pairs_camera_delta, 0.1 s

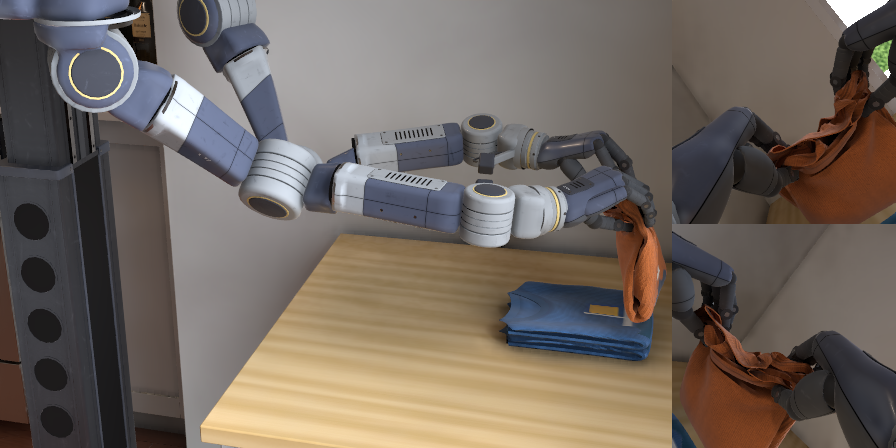R 406 -4 1375, 73 50 47, 60 -80 -7, 6, tips 16 40 123, 20 62 125, 4 60 125, -13 57 122, -28 58 109. L 427 -47 1486, 68 73 -12, -55 60 58, 3, tips 15 -33 125, 22 -51 126, 6 -51 127, -13 -47 122, -27 -49 109. Base. Camera 707, -1 -93 -36

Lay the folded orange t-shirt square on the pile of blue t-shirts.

R: position x=+9 y=+6 z=+0 rotation rx=+0.0 ry=+0.1 rz=+0.0 grip=-6 thumb thumb_x=+2 thumb_y=+23 thumb_z=-11 index index_x=+0 index_y=-15 index_z=-5 middle middle_x=+1 middle_y=-7 middle_z=-3 ring ring_x=+0 ring_y=-1 ring_z=+0 little little_x=+0 little_y=+0 little_z=+0 | L: position x=-1 y=+5 z=+2 rotation rx=+0.0 ry=-1.9 rz=-0.7 grip=-3 thumb thumb_x=+3 thumb_y=-34 thumb_z=-15 index index_x=-4 index_y=+20 index_z=-9 middle middle_x=+0 middle_y=+11 middle_z=-6 ring ring_x=+0 ring_y=-1 ring_z=-1 little little_x=+0 little_y=+0 little_z=+0 | base forward=+0 left=+0 turn_left=+0.0
